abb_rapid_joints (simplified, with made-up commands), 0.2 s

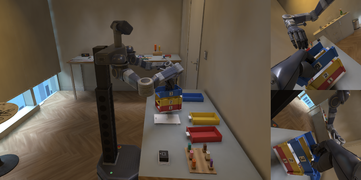R joints 46 85 -81 91 127 -71 -94, 451 -63 1067, 27 35 -90, -60 79 12, 23, tips 15 27 124, 21 65 125, 4 66 125, -12 66 122, -27 68 110. L joints 50 66 -82 96 112 -66 -50, 419 50 1005, -11 -31 -94, -5 95 -31, 0, tips 15 -43 123, 21 -56 126, 4 -51 125, -13 -47 121, -28 -49 110. Torso joints 609. Base. Camera 346 -1434 1570, -12 92 -36, 99 12 -4
T_ROB_R: MoveAbsJ [45.9,84.6,-81.2,91.1,127.0,-71.4,-94.0], v10, fine, tool0;
T_ROB_R: g_MoveTo 23.1;
T_ROB_R: Set_thumb [15.1,27.5,124.5];
T_ROB_R: Set_index [21.4,65.2,125.1];
T_ROB_R: Set_middle [4.1,66.0,125.5];
T_ROB_R: Set_ring [-12.3,66.3,121.7];
T_ROB_R: Set_little [-27.2,68.2,109.6];
T_ROB_L: MoveAbsJ [50.0,66.2,-81.6,95.8,111.6,-66.3,-49.8], v10, fine, tool0;
T_ROB_L: g_MoveTo 0.0;
T_ROB_L: Set_thumb [15.3,-42.9,123.3];
T_ROB_L: Set_index [20.5,-55.6,125.7];
T_ROB_L: Set_middle [4.1,-51.1,125.5];
T_ROB_L: Set_ring [-12.7,-47.5,121.0];
T_ROB_L: Set_little [-27.8,-49.2,109.5];
Set_torso [609.1];
Set_base [0.0,0.0,0.0];

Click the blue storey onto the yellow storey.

T_ROB_R: MoveAbsJ [46.0,83.8,-81.6,91.0,126.5,-71.3,-94.6], v30, fine, tool0;
T_ROB_R: g_MoveTo 22.9;
T_ROB_R: Set_thumb [15.1,27.6,124.5];
T_ROB_R: Set_index [21.3,65.3,125.1];
T_ROB_R: Set_middle [4.2,65.6,124.8];
T_ROB_R: Set_ring [-12.0,66.3,121.7];
T_ROB_R: Set_little [-27.2,68.4,109.6];
T_ROB_L: MoveAbsJ [49.4,65.8,-81.7,94.6,112.1,-66.9,-50.5], v30, fine, tool0;
T_ROB_L: Set_thumb [15.6,-86.0,93.3];
T_ROB_L: Set_index [18.7,-21.7,104.7];
T_ROB_L: Set_middle [5.3,-35.0,116.3];
T_ROB_L: Set_ring [-11.6,-43.0,118.7];
T_ROB_L: Set_little [-27.7,-49.2,109.5];
